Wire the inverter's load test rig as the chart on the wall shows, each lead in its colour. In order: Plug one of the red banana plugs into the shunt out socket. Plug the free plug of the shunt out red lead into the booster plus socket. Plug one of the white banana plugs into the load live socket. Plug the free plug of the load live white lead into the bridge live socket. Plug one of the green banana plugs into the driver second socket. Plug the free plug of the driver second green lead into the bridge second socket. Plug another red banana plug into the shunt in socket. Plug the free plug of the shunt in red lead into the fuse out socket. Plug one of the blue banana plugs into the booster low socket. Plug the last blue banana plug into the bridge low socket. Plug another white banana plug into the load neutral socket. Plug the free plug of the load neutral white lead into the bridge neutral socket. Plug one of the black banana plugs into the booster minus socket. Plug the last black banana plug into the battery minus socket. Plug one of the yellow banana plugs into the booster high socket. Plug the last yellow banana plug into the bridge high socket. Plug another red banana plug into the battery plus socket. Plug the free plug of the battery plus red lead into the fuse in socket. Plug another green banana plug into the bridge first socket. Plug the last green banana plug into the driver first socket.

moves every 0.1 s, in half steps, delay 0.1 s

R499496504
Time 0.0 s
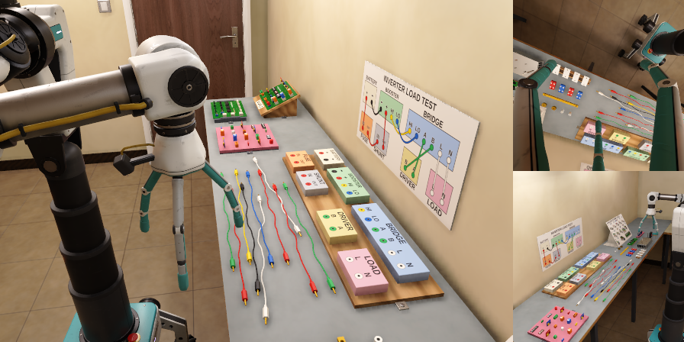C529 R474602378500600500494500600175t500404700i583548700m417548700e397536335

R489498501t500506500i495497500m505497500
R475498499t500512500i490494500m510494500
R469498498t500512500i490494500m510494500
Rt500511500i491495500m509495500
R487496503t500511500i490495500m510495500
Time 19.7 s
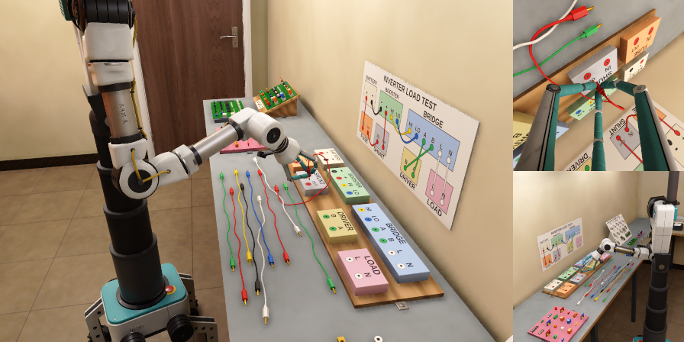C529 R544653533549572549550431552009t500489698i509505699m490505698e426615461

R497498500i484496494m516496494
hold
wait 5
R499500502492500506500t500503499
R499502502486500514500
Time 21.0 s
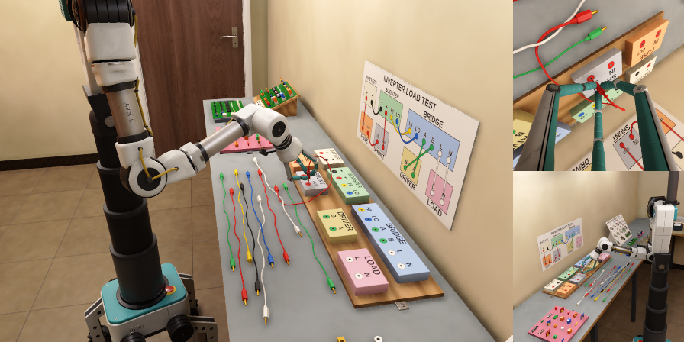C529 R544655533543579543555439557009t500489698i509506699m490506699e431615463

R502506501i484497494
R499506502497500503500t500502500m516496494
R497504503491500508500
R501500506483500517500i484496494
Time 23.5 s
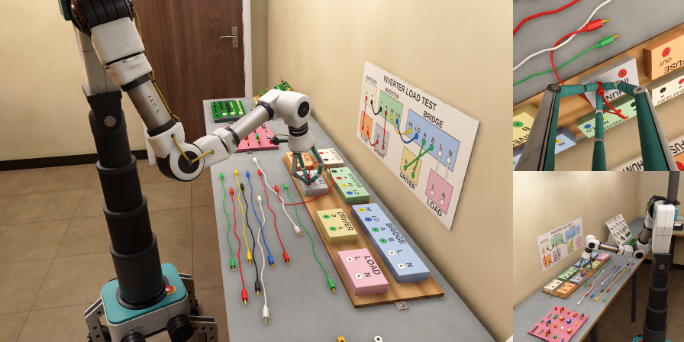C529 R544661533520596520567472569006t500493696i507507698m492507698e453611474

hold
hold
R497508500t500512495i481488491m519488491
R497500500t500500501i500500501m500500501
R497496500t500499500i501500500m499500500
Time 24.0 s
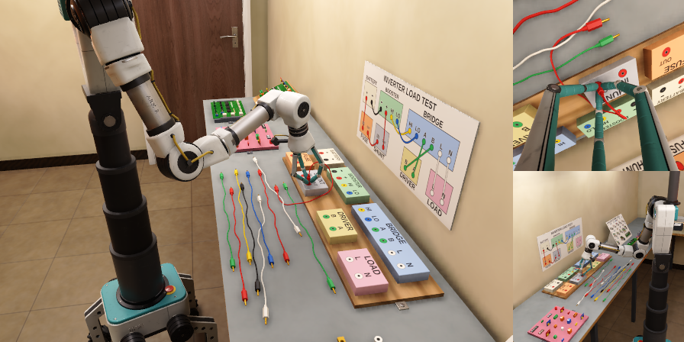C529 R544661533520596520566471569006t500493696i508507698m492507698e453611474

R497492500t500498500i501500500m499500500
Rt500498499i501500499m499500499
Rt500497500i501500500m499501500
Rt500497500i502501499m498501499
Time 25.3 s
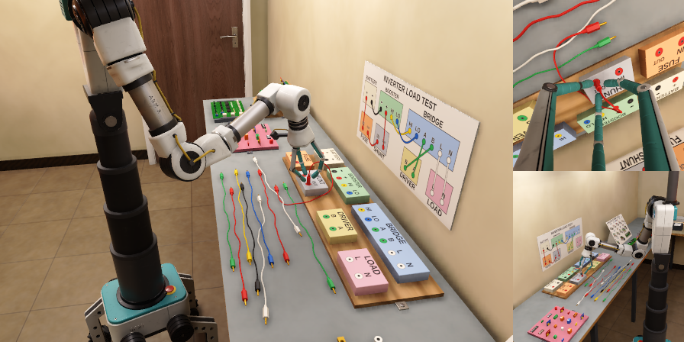C529 R543654533519596520567472569024t500482699i516510700m484509699e454611474

R403472497513510519500
R399530496518514528500
R413568495521516531500
R437580494522518534500
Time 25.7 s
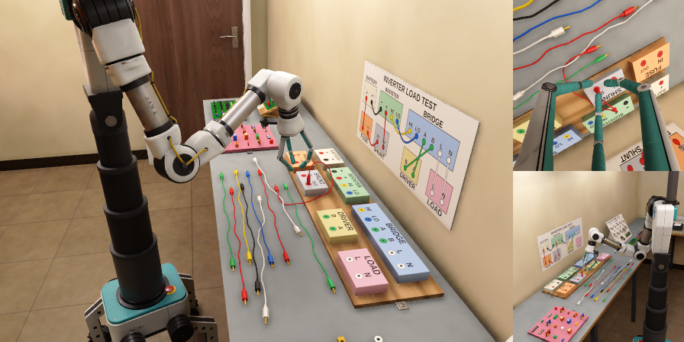C529 R531647533513596525572474565025t500481700i516509699m484510699e447613475

R456578497521516531500
R467564496515512523500
R473550498510508513500
R480536499505504507500
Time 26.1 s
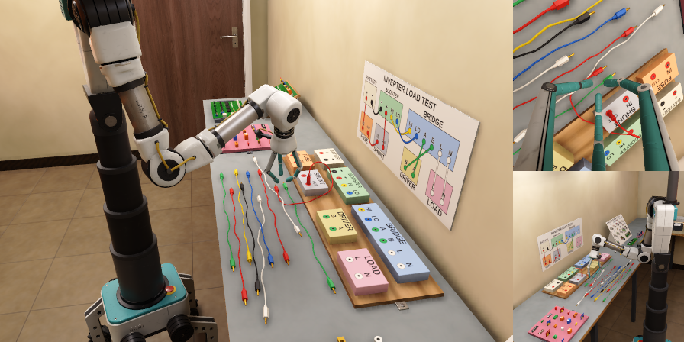C529 R522659533499594535581480555025t500481699i516509699m484510699e440615476

R484526500
hold
hold
hold
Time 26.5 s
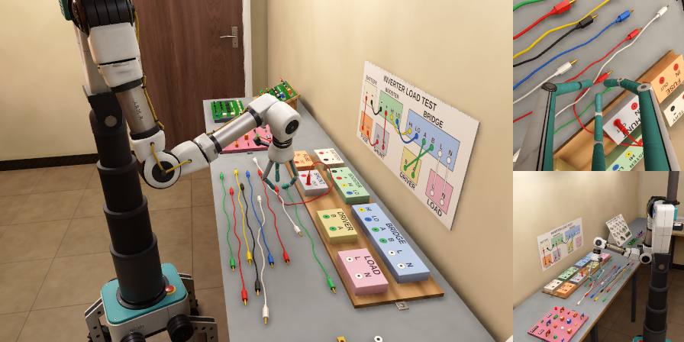C529 R519664532497593537582481554025t500481699i516509699m484510699e437616475

hold
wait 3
R497504510t500503499i496498499m503498499
R495510519500498500500t500515495i482490493m518490493
R495516527t500504499i496498499m504497499
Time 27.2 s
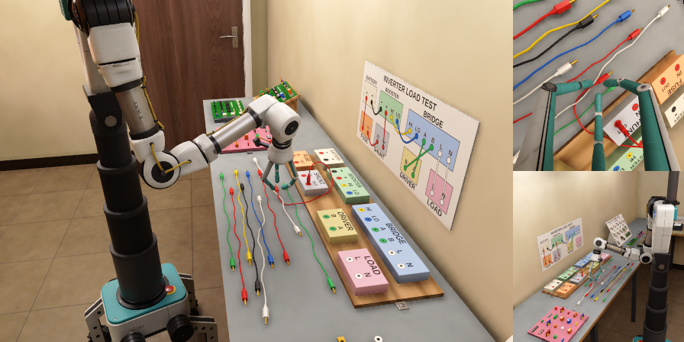C529 R519665533497593537582481554021t500483699i514508699m485509699e437616475

R494520532t500514496i484490494m517490494
R495522527t500492503i509505504m491505504
R495522519
R495520512
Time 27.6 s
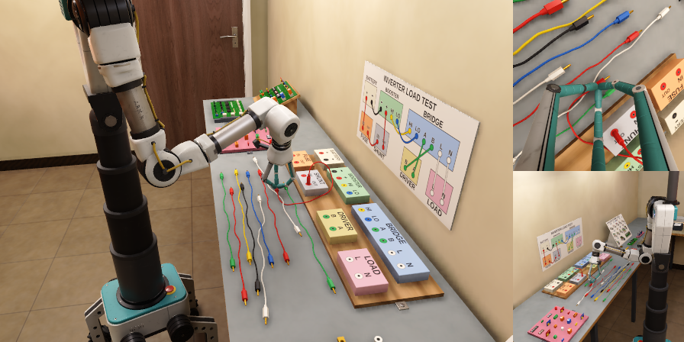C529 R519668537496593537582481554000t500492697i505502696m495502696e437616477

R498516506
R497514503
R497512503
R496510507
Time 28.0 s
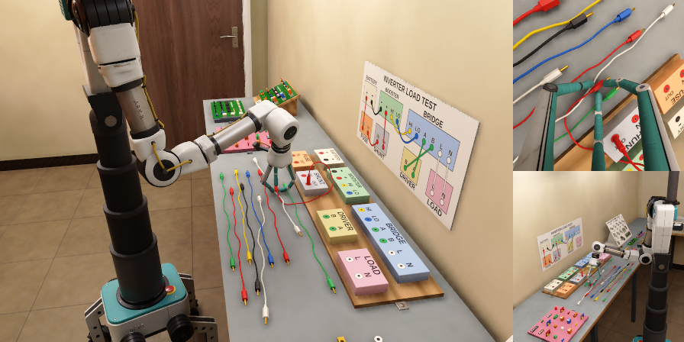C529 R519671538497593537582481554020t500483699i515508699m486508699e436616478

R495508512
R495508512t500501500m502499500
Rt500506498i492496497m509495497
Rt500508498i490495497m511494497
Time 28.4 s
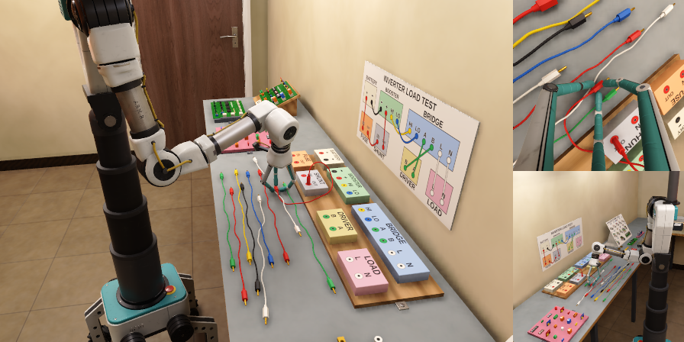C529 R519671539497593537582481554018t500484699i514508699m487507699e437616479

Rt500508498i489494497m511494496
Rt500505499i493496499m506496498
Ri495497499m504497498
Rt500503499i496498499m502497499
Rt500502500i498499500m500498500
R497508503t500501500i499500501m499499500
R496508505t500500501i500500502m499499501
Ri501501502m498500501
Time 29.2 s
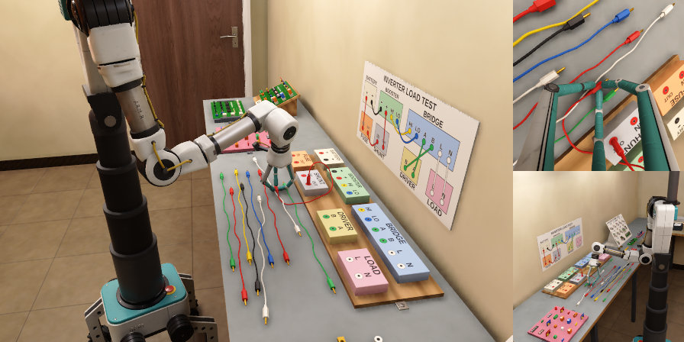C529 R519671540497593538582481554012t500487698i512506697m492506698e437616479

R495508506t500499501
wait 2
R496486505500498500500
R497464500m498499500
R499446489500494500500
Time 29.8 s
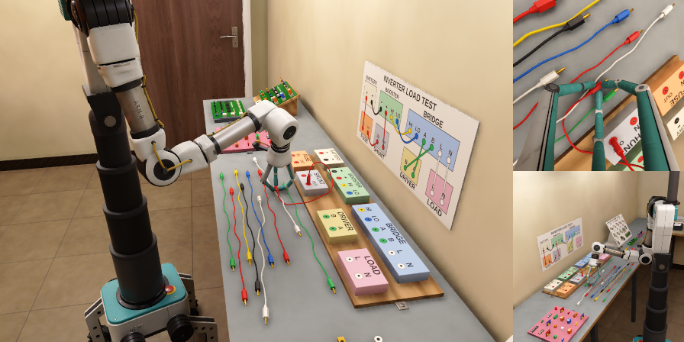C529 R518671540497593537582481554014t500486699i512507698m490507699e437616479

R501438477498494499500t500498501i502501501m496502501
R503458466498494499500t500498500
R501482467t500498500
R501496477
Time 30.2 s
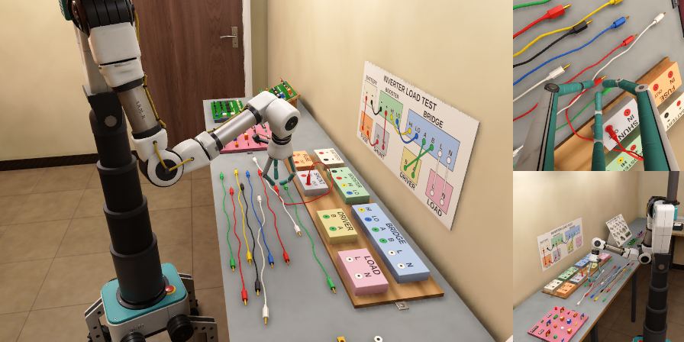C529 R519663537496593537580481557019t500484700i514508700m486508700e438616477

hold
hold
hold
R499502492
R500506484502500501500
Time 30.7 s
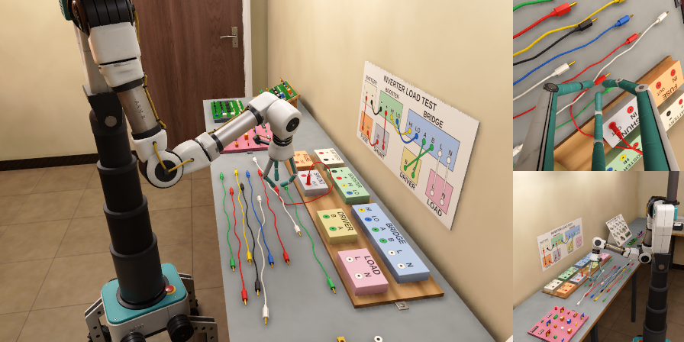C529 R519663535496593537580481557020t500483700i514508700m486508700e438615476

R500508484
hold
hold
hold
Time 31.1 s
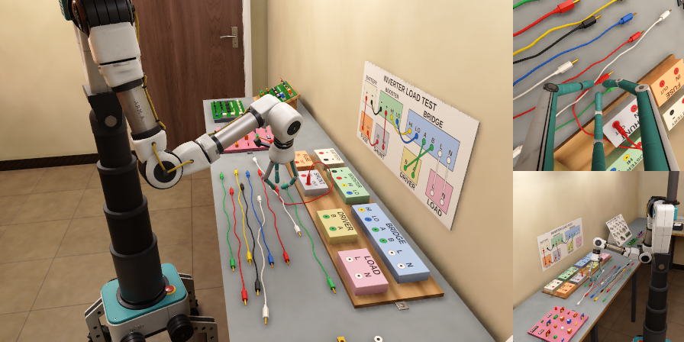C529 R519664533495593537580481557020t500483700i514508700m486508700e438615474

hold
hold
hold
R496498499
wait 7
R497498516491498498500
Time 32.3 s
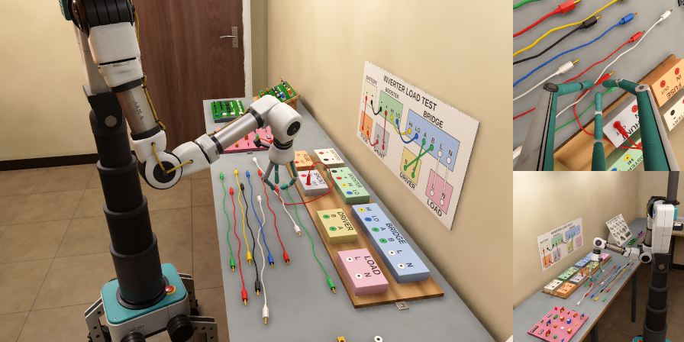C529 R519664532495593537580481557020t500483700i514508700m486508700e438615474

R496500530481498497500
R493504549470496496500
R491508558463498495500
R493512552465498495500
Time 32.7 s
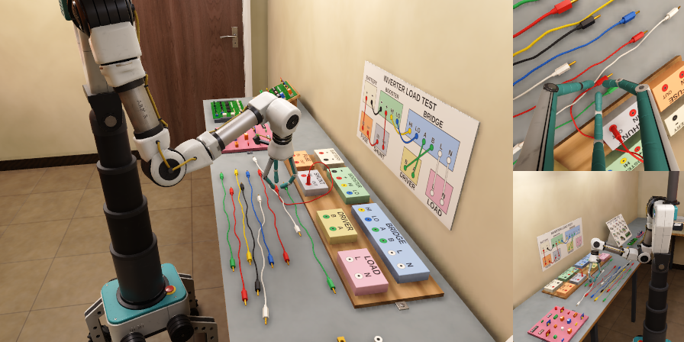C529 R519665536496596528579486560020t500483700i514508700m486508700e440615477

R494516539473498495500
R496518523
R497516510
R496514505
